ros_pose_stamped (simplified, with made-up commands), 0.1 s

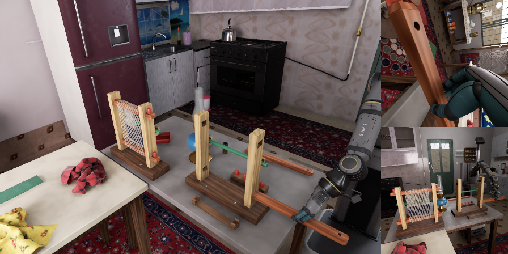R 641 -113 893, 0 -52 -86, 100 -1 0, 21, tips 13 21 104, 18 54 105, 4 54 104. Base. Camera 1281 45 1532, -64 -61 -47, -68 73 -4
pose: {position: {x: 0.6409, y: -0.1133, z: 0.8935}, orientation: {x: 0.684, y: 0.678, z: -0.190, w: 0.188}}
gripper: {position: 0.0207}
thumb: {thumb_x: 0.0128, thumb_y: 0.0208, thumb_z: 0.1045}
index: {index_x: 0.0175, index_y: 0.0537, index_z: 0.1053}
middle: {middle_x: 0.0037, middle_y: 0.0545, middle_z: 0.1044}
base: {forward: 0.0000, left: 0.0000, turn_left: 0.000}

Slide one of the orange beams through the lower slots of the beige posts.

pose: {position: {x: 0.6403, y: -0.1521, z: 0.8935}, orientation: {x: 0.684, y: 0.678, z: -0.190, w: 0.189}}
gripper: {position: 0.0061}
thumb: {thumb_x: 0.0145, thumb_y: 0.0409, thumb_z: 0.0984}
index: {index_x: 0.0171, index_y: 0.0403, index_z: 0.1002}
middle: {middle_x: 0.0038, middle_y: 0.0482, middle_z: 0.1015}
base: {forward: 0.0000, left: 0.0001, turn_left: 0.000}
